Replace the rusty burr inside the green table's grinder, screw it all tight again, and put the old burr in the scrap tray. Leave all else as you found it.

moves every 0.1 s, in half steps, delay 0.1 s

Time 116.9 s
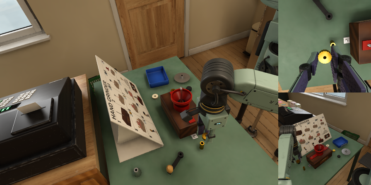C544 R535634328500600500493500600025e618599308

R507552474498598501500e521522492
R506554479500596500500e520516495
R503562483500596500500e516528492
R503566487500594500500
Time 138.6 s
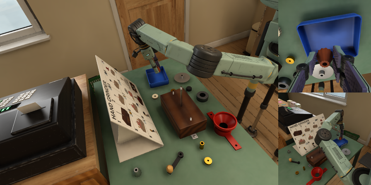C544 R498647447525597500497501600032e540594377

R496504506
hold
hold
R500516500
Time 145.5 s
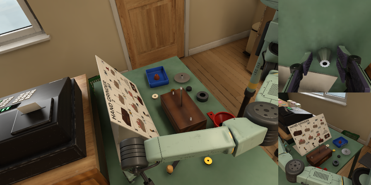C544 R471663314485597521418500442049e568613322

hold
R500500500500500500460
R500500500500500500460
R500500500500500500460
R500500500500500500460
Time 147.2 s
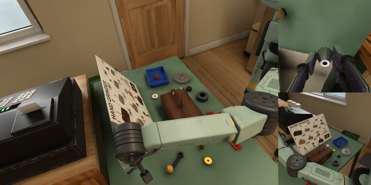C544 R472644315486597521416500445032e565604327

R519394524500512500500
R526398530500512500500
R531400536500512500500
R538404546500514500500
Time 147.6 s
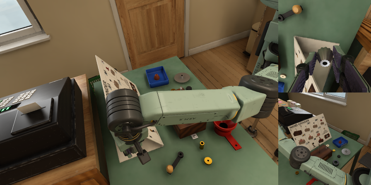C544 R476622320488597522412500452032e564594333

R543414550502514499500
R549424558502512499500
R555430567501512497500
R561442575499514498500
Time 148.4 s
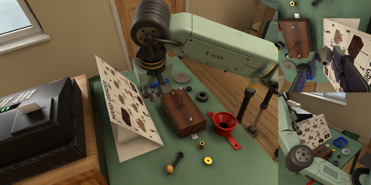C544 R497594346492597523405499469032e581578331

R569514582504512498500e534522465
R569530582504512498500e535520467
R564544576504510498500
R554560565502508499500
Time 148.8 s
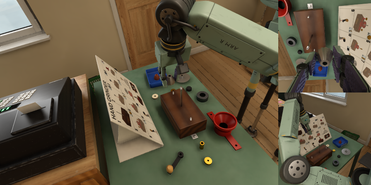C544 R512596364494597524402499478032e591581324

R543570552502508499500
R525564532502506499500
R512550516
R503528505502502499500
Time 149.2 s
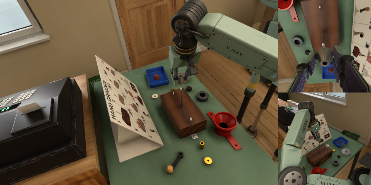C544 R521609375495597524401499483032e596585319

hold
hold
hold
R500508500
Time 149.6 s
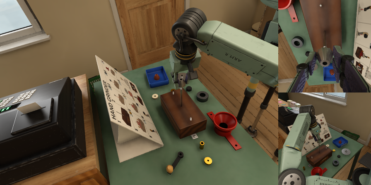C544 R522613376496597525401500484032e596587317

R500518500
R500524500
R500522500
R502524499
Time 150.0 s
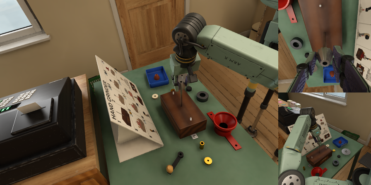C544 R522616376496597525401500484032e597588317

R502530499
R500544500e500526487
R500558500
R500566500
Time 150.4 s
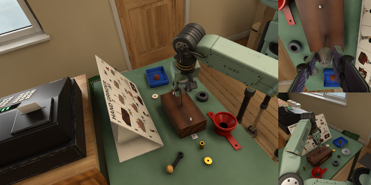C544 R522624376496597525401500484032e597591315

R500566500
R500566500
R500562500
R500548500
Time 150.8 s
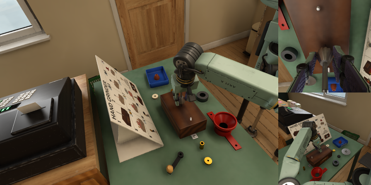C544 R522638376496597525401500484032e598597312

R500530500
R500512500
hold
hold
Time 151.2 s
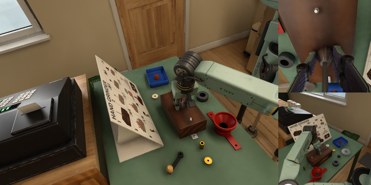C544 R522644376496597525401500484032e598600311

R500498500500500500540
R500498500500500500540
R500498500500500500540
R500494500500500500538
R500480500
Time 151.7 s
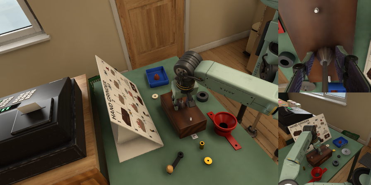C544 R522644376496597525401500484046e598600311

R503462501500504500500
R508436507497530499500e477488511
R514418515493562499500
R525426528492586502500
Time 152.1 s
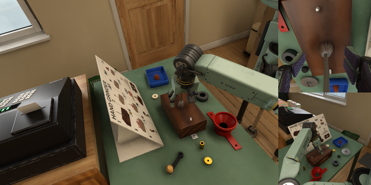C544 R523636376498597524400500492076e597598312

R538444537492596502500
R544470541492600502500e443510521
R545488542493602504500e456502519
R546506544494604505500e467496519
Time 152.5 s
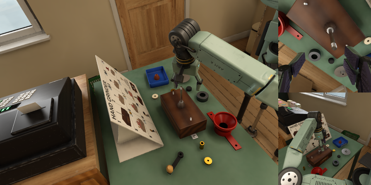C544 R529624383510598516416500554076e586597317

R544518541495602507500e478492515
R543530537495602507500e478502511
R536536533497602508500e488498508
R535540530501600506500e490508503
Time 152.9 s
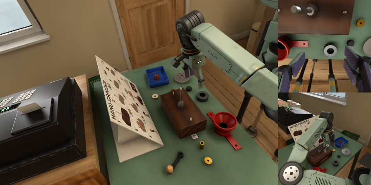C544 R539627391512599502477500597076e580596320

R534546528502602508500e493512499
R530552525504602507500e496518493
R529558523505602506500e495530489
R526566521507600505500e500532487
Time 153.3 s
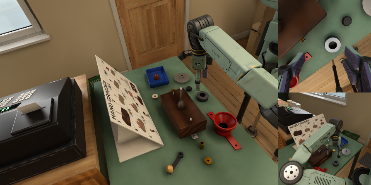C544 R546636397505600496548501588076e579598320

R522572518507596505500e497546484
R517564512506574504500e499544485
R508550507505550502500e508520489
R504526503503524501500e513498494
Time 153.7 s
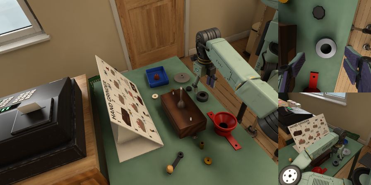C544 R551650401500600499592500540076e578606317

Re506496499
R500500500
hold
hold
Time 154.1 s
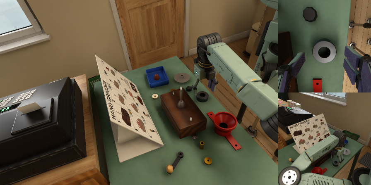C544 R551654401500600500595500530076e579606317

hold
R500516500
R499530498
R499534498
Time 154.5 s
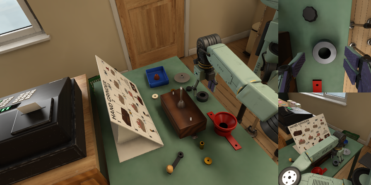C544 R551656401500600500595500530076e579607316

R500526500
R500516500
hold
hold
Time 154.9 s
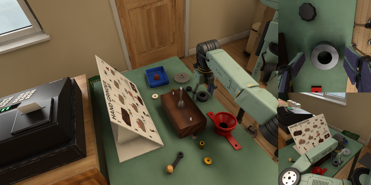C544 R551661401500600500595500530076e579609316

hold
R500500500500500500460
R500500500500500500460
R500500500500500500460
R500500500500500500460
R500500500500500500460
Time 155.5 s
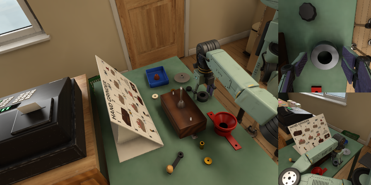C544 R551661401500600500595500530065e579609316

R500500500500500500460
R501500502500500500490
R501500502500500500490
R500500500500500500490
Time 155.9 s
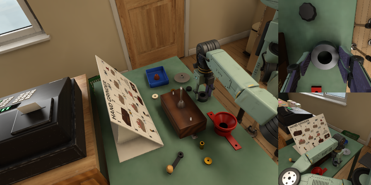C544 R551661401500600500595500530055e579609316

hold
R500490500
R500472500
R496444497
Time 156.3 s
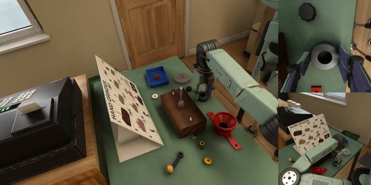C544 R551660401500600500595500530054e579609316

R493414495
R488396490
R481390485
R473390477
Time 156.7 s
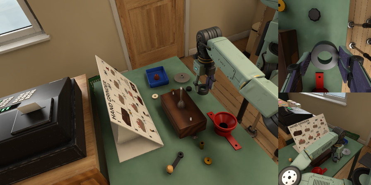C544 R549644400500600500595500530054e580602317

R466394472
R458398465
R450406458
R440420449e507464514
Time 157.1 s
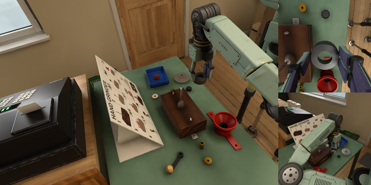C544 R543622394500600501595500530054e582595320

R432436442498500501500e512460514
R427458438e505476511
R430488439
R443520452
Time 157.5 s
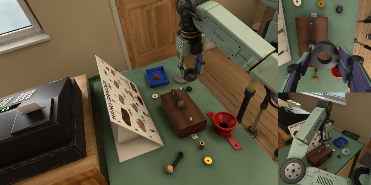C544 R529608383501600501595499530054e582588323

R467548474e500524487
R487574491e520512481
R496594497e524518477
R501590497e517530476
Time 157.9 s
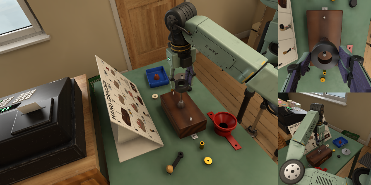C544 R521617377500600500595500530054e582592321

R502572499e506534481
R501538502e502518490
R501516502
hold
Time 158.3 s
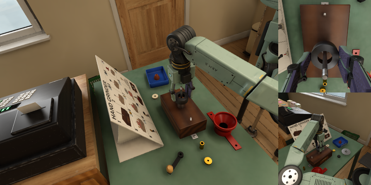C544 R521632376500600500595500530054e584597317

hold
hold
R500506500
R500514500
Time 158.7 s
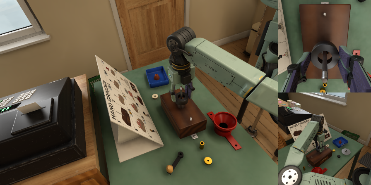C544 R521633376500600500595500530054e584597317

R500520500
R500520500
R500522500
R500522500
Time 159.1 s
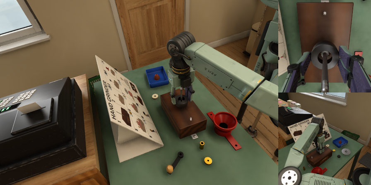C544 R521637376500600500595500530054e584599316

R500520500
R500516500
R500510500
hold
